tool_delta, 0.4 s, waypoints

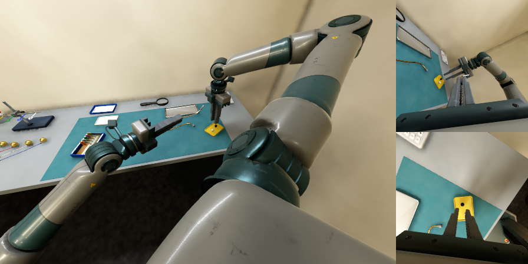R 89 465 553, 0 100 -1, 54 -1 -84, 20. L -75 329 395, 68 8 73, 28 -95 -15, 4. Camera 530, 0 71 70, 100 0 0

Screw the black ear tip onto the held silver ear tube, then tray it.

R503500512500501500500 L506472486501504462496
